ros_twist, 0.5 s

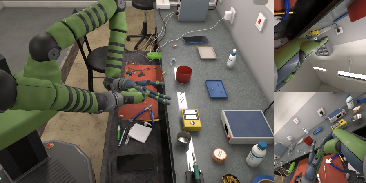R 351 487 175, -44 80 -41, 88 47 -4, 3, tips 17 28 146, 15 59 144, 6 34 82. L 378 540 231, 54 20 82, -82 -10 57, 55, tips 79 -102 100, 37 -166 107, 6 -179 113. Camera 909 -84 895, -52 52 -68, 71 71 0

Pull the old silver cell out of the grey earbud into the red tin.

right_twist: {linear: {x: 0.000, y: 0.000, z: 0.000}, angular: {x: 0.00, y: 0.00, z: 0.00}}
right_gripper: {position: 0.002}
right_thumb: {thumb_x: 0.000, thumb_y: 0.000, thumb_z: 0.000}
right_index: {index_x: 0.000, index_y: 0.000, index_z: 0.000}
right_middle: {middle_x: 0.000, middle_y: 0.000, middle_z: 0.000}
left_twist: {linear: {x: -0.006, y: 0.009, z: 0.000}, angular: {x: -0.11, y: -0.07, z: 0.01}}
left_gripper: {position: 0.055}
left_thumb: {thumb_x: 0.000, thumb_y: 0.000, thumb_z: 0.000}
left_index: {index_x: 0.000, index_y: 0.000, index_z: 0.000}
left_middle: {middle_x: 0.000, middle_y: 0.000, middle_z: 0.000}
